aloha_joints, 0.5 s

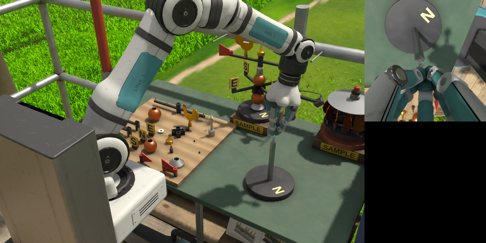R joints 28 31 90 1 70 -164, 537 -245 228, -16 11 -98, -69 69 20, 1, tips 0 -11 147, 10 -4 151, 9 8 152, -1 3 149, -11 -4 150. Torso joints 652. Base. Camera -421 -590 901, 68 49 -54, 56 -83 -5
[0.490, 0.536, 1.578, 0.024, 1.222, -2.861, 0.01, 0.000, -0.011, 0.147, 0.010, -0.004, 0.151, 0.009, 0.008, 0.152, -0.001, 0.003, 0.149, -0.011, -0.004, 0.150, 0.652, 0.000, 0.000, 0.000]

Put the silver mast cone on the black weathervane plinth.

[0.490, 0.536, 1.578, 0.024, 1.222, -2.861, 1.00, 0.000, -0.088, 0.149, 0.109, -0.034, 0.133, 0.056, 0.073, 0.147, -0.052, 0.074, 0.147, -0.108, -0.034, 0.135, 0.652, 0.000, 0.000, 0.000]
